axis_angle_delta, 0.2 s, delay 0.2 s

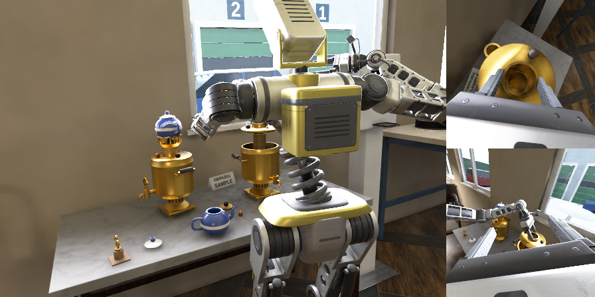R 319 -192 586, 60 80 -7, 76 -54 37, 110. L 570 -51 363, 31 -50 -81, -86 -51 -1, 70. Base. Camera -772 396 565, 96 -19 -22, -21 -98 -6

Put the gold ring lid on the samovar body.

right position: 0.0 0.0 0.0
left position: -0.2 0.4 -2.4; rotation: -0.65 0.76 0.01 0.7; gripper: 6.0
base: 0.0 0.0 0.0
